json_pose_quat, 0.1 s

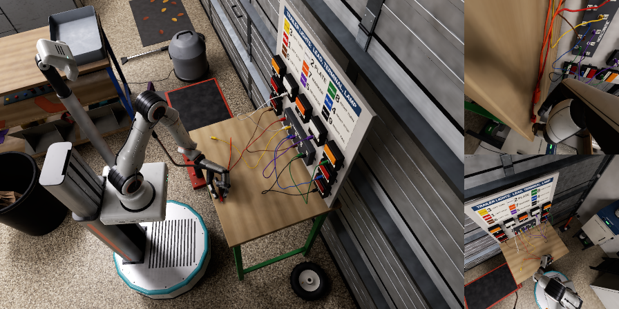R 448 25 27, 5 -86 -50, 100 7 -1, 8, tips 21 45 177, 22 88 179, 9 62 105, -14 57 93, -30 55 85. Base. Camera 557 -707 1564, -2 53 -85, 100 -5 -5
{"arm": {"position": [0.448, 0.025, 0.027], "rotation": [0.363, 0.590, 0.634, -0.344], "gripper": 0.008, "thumb": [0.021, 0.045, 0.177], "index": [0.022, 0.088, 0.179], "middle": [0.009, 0.062, 0.105], "ring": [-0.014, 0.057, 0.093], "little": [-0.030, 0.055, 0.085]}, "base": [0.000, 0.000, 0.000]}

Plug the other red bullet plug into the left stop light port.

{"arm": {"position": [0.448, 0.025, 0.021], "thumb": [0.021, 0.046, 0.177], "little": [-0.030, 0.056, 0.084]}}
